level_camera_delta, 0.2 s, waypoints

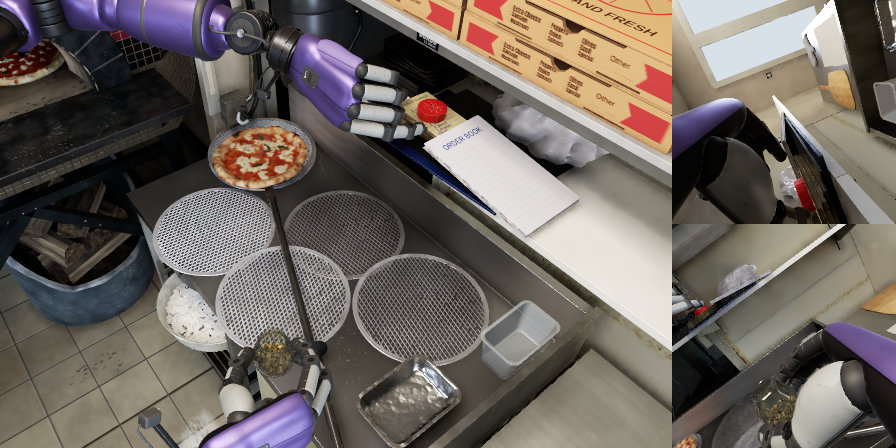R -108 916 552, -7 34 94, 100 0 8, 65, tips 28 34 218, 41 124 220, 11 125 219, -18 76 98, -39 73 89. L 139 676 963, 93 32 20, -22 0 98, 58, tips 26 -23 218, 26 -139 220, 11 -76 130, -17 -71 115, -37 -68 104. Camera 2106, 0 72 69, 100 0 0

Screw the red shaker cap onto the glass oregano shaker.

R500499500499500500486t502526495i499487497m499487496r500501500l501499500 L539508514501499499490t500494500i500509500m500500500r500500500l500500500
